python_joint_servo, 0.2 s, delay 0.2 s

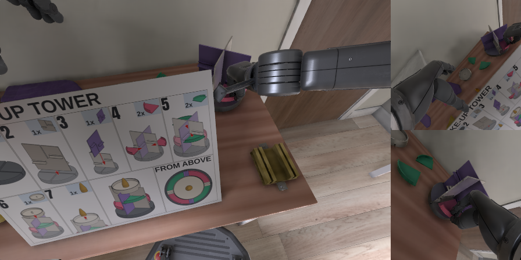R joints 118 31 -114 115 51 -57 74, 531 -52 85, 18 -7 -98, 90 42 13, 0, tips 14 37 124, 23 50 126, 7 52 125, -10 43 56, -22 42 51. L joints 17 123 38 124 116 -78 50, 349 261 348, 0 0 -100, -100 0 0, 96, tips 15 12 123, 21 -106 124, 4 -106 125, -13 -107 122, -28 -104 102. Torso joints 185. Base. Head 7 48. Camera 147 11 474, 53 8 -84, 12 -99 -2
right.servo_j([2.061, 0.534, -1.996, 2.001, 0.885, -0.994, 1.300])
right.gripper.move(0.000)
right.move_thumb(0.014, 0.037, 0.124)
right.move_index(0.023, 0.050, 0.126)
right.move_middle(0.007, 0.052, 0.125)
right.move_ring(-0.010, 0.043, 0.056)
right.move_little(-0.022, 0.042, 0.051)
left.servo_j([0.292, 2.145, 0.663, 2.169, 2.023, -1.355, 0.876])
left.gripper.move(0.096)
left.move_thumb(0.015, 0.012, 0.123)
left.move_index(0.021, -0.106, 0.124)
left.move_middle(0.004, -0.106, 0.125)
left.move_ring(-0.013, -0.107, 0.122)
left.move_little(-0.028, -0.104, 0.102)
torso.move(0.185)
base.move(0.000, 0.000, 0.000)
head.move(0.126, 0.840)

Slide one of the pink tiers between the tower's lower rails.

right.servo_j([2.040, 0.497, -1.991, 1.938, 0.885, -0.983, 1.285])
right.move_thumb(0.016, 0.048, 0.121)
right.move_index(0.022, 0.044, 0.123)
right.move_middle(0.006, 0.046, 0.122)
right.move_little(-0.021, 0.041, 0.052)
